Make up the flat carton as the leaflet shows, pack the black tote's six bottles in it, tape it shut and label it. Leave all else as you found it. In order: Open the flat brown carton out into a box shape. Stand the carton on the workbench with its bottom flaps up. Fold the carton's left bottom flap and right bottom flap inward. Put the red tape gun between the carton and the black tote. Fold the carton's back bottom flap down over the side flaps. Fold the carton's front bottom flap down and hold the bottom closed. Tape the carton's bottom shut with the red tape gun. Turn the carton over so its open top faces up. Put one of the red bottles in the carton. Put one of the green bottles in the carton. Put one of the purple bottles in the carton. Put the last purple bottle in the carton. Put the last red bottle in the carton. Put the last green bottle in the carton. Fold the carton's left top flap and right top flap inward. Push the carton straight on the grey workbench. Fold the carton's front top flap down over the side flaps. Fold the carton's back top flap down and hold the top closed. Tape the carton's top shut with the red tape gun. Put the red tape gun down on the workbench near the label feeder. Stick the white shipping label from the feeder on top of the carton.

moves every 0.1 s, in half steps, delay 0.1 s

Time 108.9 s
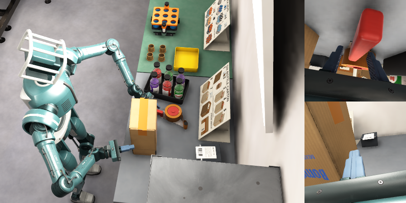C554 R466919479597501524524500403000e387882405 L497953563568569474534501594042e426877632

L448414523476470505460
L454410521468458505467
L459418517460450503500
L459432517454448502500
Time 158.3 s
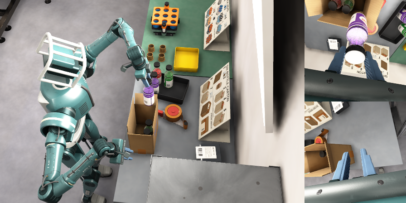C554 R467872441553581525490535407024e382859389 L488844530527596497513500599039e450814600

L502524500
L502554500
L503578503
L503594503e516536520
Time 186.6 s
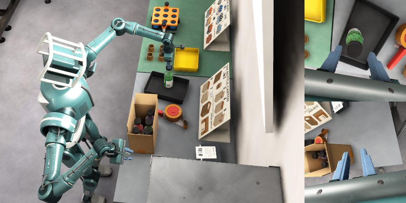C554 R467872441553581525490535407024e382859389 L518915620507600500487500401056e442846637

L498542500
L500524500
hold
hold
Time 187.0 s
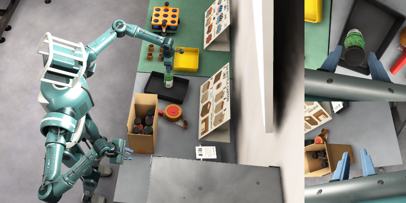C554 R467872441553581525490535407024e382859389 L518919620507600500487500401056e443848637

L500498500500500500460
L500500500500500500460
L500500500500500500460
L500500500500500500460
L500500500500500500461
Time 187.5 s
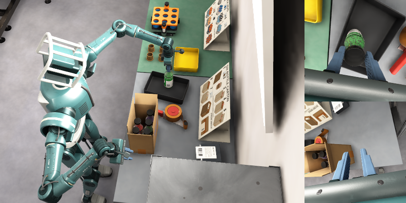C554 R467872441553581525490535407024e382859389 L518919620507600500487500401040e443848637

hold
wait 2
L500472502498500500500e496484501
L498440502
L494412492496500499500
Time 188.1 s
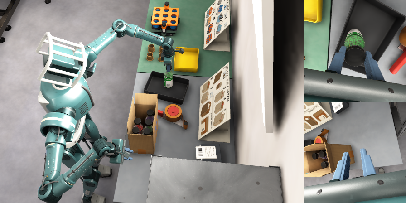C554 R467872441553581525490535407024e382859389 L518915621507600499487500401039e442846637

L488398481496500499500
L479398465496500499500
L470404450494500499500e478462505
L466412443492500498500
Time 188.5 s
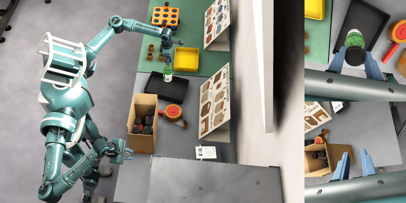C554 R467872441553581525490535407024e382859389 L514894615507600496487497401039e438838639

L465416439492500498500
L463416436494500499500
L463414436494500499500
L463414436494500499500e494464488
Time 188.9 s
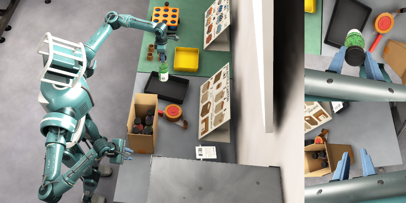C554 R467872441553581525490535407024e382859389 L507876601509599491487492401039e435833638

L465414437492500500500e495462485
L463418434e498464483
L460422430494500499500e499462479
L460432423494500499500
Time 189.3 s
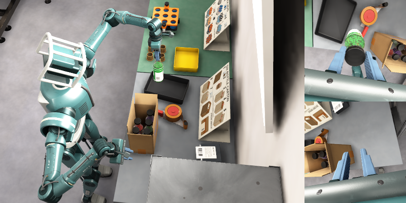C554 R467872441553581525490535407024e382859389 L498857587509599486487487402039e434824635

L457440417
L457454410498500500500
L454466406e506464464
L454480404e507464461
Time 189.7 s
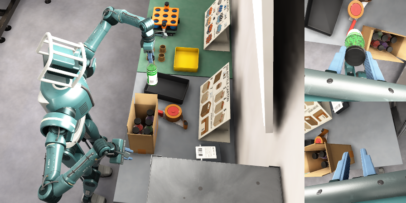C554 R467872441553581525490535407024e382859389 L489846568509598484487485402039e435817628

L454490402500500500500e510466455
L456500404502500500500e513468452
L457504406e513470450
L466504425e510476455
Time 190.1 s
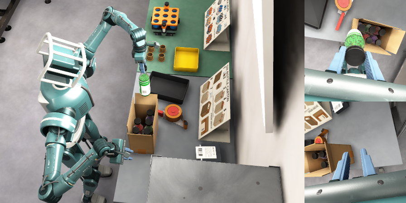C554 R467872441553581525490535407024e382859389 L479844547509598485487486402039e438809617

L477502448500500500500
L489500475
L497500493500500500500
hold
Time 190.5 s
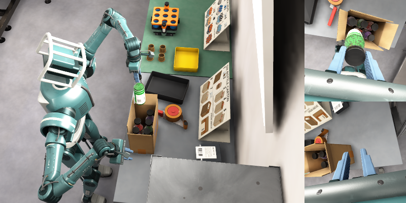C554 R467872441553581525490535407024e382859389 L475845537509598485487486402039e439807612

hold
L499524494504500501500
L499552487508500502500
L498576483512500503500
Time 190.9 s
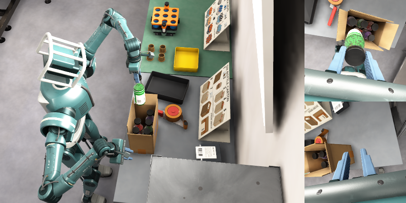C554 R467872441553581525490535407024e382859389 L474849536509599487487488402039e441808611

L498590483514500503500e525508473
L495596485514500501500e525508469
L495600487514500501500e527514469
L494602490510500502500e528522474
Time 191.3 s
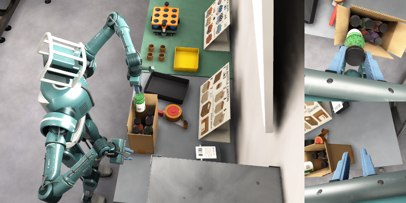C554 R467872441553581525490535407024e381859389 L474869533508600497487498401039e446811604

L495602493506500501500e528526477
L497600495e528530484
L498598500e528532486
L498598502e528534486
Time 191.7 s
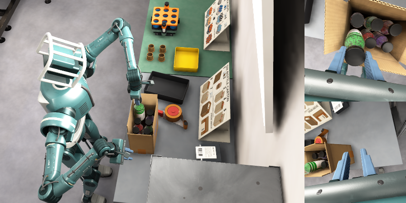C554 R467872441553581525490535407024e382859389 L473892531507600501488502401039e453817600

L498592500e526536483
L500572500e522532486
L500550500e515522489
L498536500e510514490
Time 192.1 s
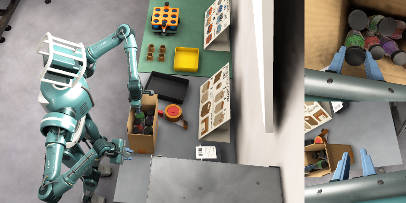C554 R467872441553581525490535407024e382859389 L473910531507600501488502401039e457824597

L498530500e508512492
L500526500
L500524502
L500512500
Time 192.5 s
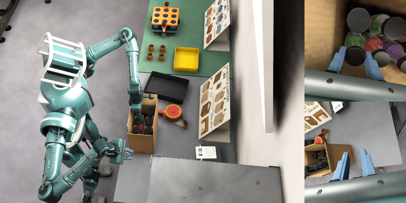C554 R467872441553581525490535407024e382859389 L473918531507600501488502401039e459827596

L500504500
hold
hold
R514504520503498503503 L500502500500500500510
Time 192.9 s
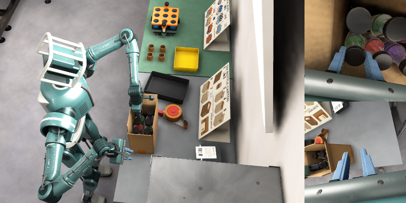C554 R467872441553581525490535407024e382859389 L473918531507600501488502401039e459827596

R530506541507496506500 L500498500500500500507
R544510561514490511500 L500476500
R551514575518486518500 L500448500
R551516581521482527500 L500424498
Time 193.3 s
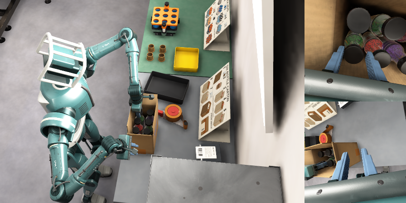C554 R476874453543583536493543410027e400864392 L473913531507600501488502401046e458825597

R552518579517478533500 L501408496500500500480e474460515
R555518574506478536500 L503402497e471456512
R556520570496482536500 L508404500e474466515
R555520566481492529500 L537432510491502504500e487496530
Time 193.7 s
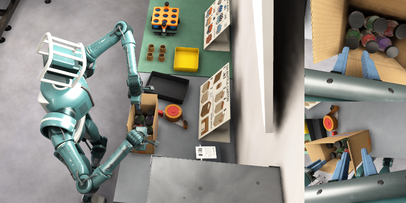C554 R487878470514588546494547412027e426867407 L474892530508600501488502401026e452816600

R555518557470498522500 L567462521484502509500e499522541
R546514541470504514500 L585482531480500508500e507536541
R535510526476506505500 L591488531478500507500e511542535
R518504510486506499500 L588488528480500508500e511540523
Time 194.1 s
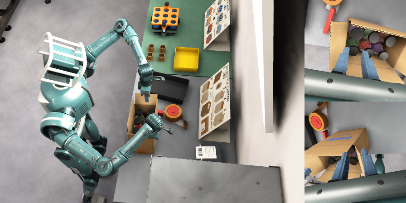C554 R498882480502596527488528405027e442861423 L491886536501599486487487402026e453823609

L582488527482500508500e514538511
L567490521485500505500e511528505
R500502500 L546494516489500502500e508516500
L524496510494500501500
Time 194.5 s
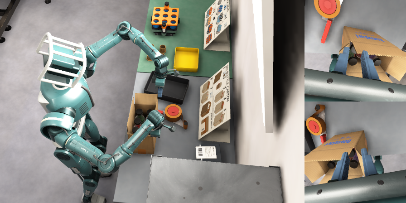C554 R498882480504597525487526404027e442860424 L506884542497597475488474404026e456829610

hold
hold
hold
B499500500
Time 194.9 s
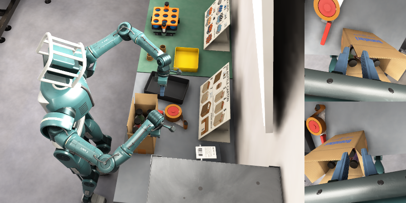C554 R498882480504597525487526404027e442860424 L506883542497597474488474404026e456830610

B490501500
B475502500
B460503500
B453504500
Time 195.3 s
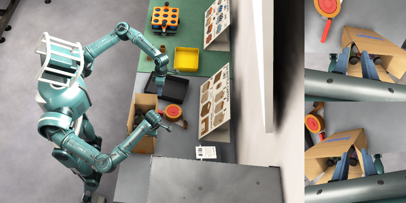C554 R489882481503597525487526404027e433860425 L498884544496597474488474404026e446830612

B456504500
B467503499
B485501499
R507504497
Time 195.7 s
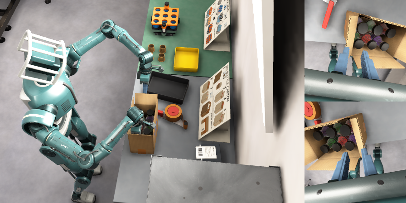C554 R473882484504597525487526404027e418860428 L482883546497597474487474404026e432830615

L507504497
hold
hold
hold
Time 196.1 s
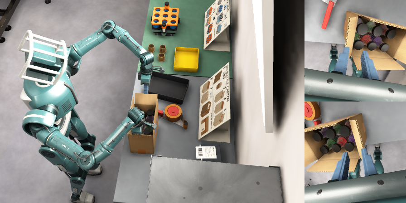C554 R475882484504597525487526404027e419860428 L483884546497597474488474404026e433830614

hold
hold
R500508500 L511504498505486497538
R498518502 L520506494508472492500
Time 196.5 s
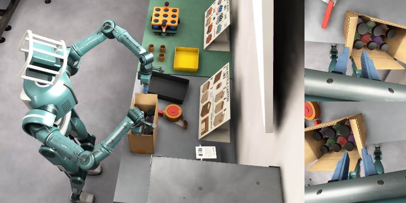C554 R475882484504597525487526404027e419861428 L484884546498597475491475403027e433829614

R498524502 L525508491510468490500
R500524502 L524512493512466490500
R500526500 L524520495510468490500
R498532502 L520528494508472492500
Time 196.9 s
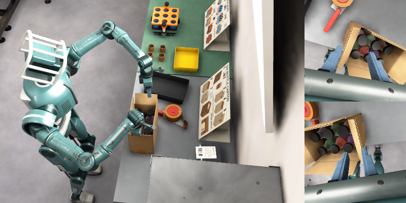C554 R475888484504597525487526404027e418864427 L489887544511598484514483402063e434827609

R498532502 L513540497505484495500e506500483
R500530500 L506544499
R500522502 L509536498
R499520512 L516524493
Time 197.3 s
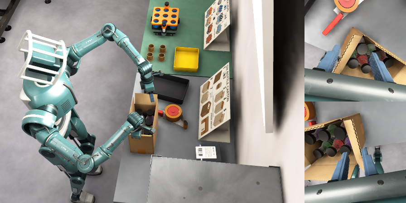C554 R474892483505597525487525404027e417866426 L491895543514598488521485403064e435828606

R501514523 L520512484
R501510533 L515502477
R503504540 L505500466
R505502542 L499502459
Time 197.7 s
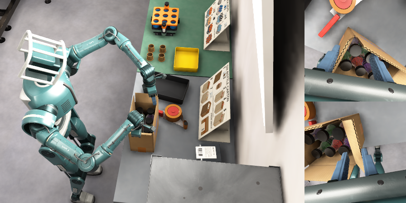C554 R474892488504597524487525404028e419865429 L494896539514598488520485403064e437830601

R506506546 L495504458
R508514547 L495504460498500502497
R508522545504500501500 L493504466496502501500
R507530541506500501500 L489502469493508503488e500498492
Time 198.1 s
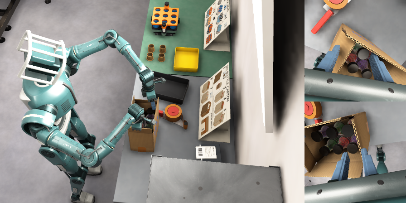C554 R475889496504597525487526404026e422864434 L492896531514598487520485403062e439831596

R508536528510500500500 L480502479485516505500
R507540516515500499500 L474504488478524507487
R506544508515500499500 L471508493475528509500
R505544505513500499500 L471510493475530509483
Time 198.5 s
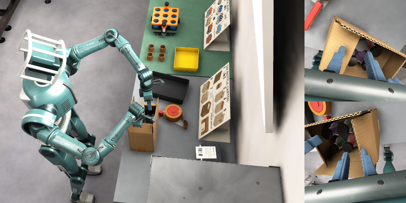C554 R476894501504594534487534407027e422869434 L487897528507596472505472404040e438834602

R503516515517500496500 L467508493475528509500
R500514518519500496500 L465508492474526508500
R501526521521500497500 L474522488472520506500
R503540521523500497500e484536488 L483538486472512506500
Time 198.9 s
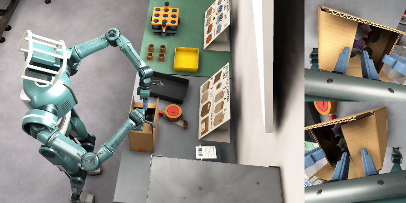C554 R477897504507588547488547413026e420875432 L481899526496589454489454412026e438842611

R502546517519500498500 L490544488478504505500
R502544509513500499500 L494542492487502503500e502532509
R502528502 L495528495e502512500
R502512500
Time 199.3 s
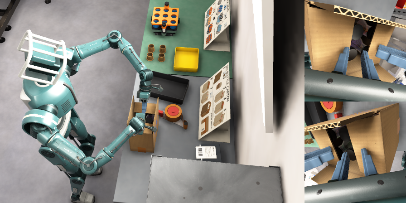C554 R477905506508583555489556418027e417881431 L480906525493583445488444418026e438849614

L498504500500500502500
hold
hold
hold
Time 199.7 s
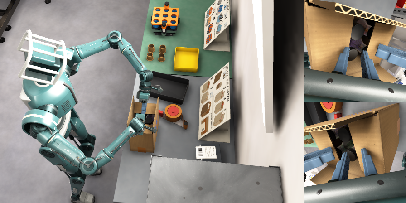C554 R477905506508583555489556418027e417881431 L480906524492583445488444418026e438849614

R499500506494500501507 L509500514491500502493
R495494511487502503519 L520496529483502502484
R492492517481502504500 L528494539479500503500
R490494516479500503533 L527492537479500503487
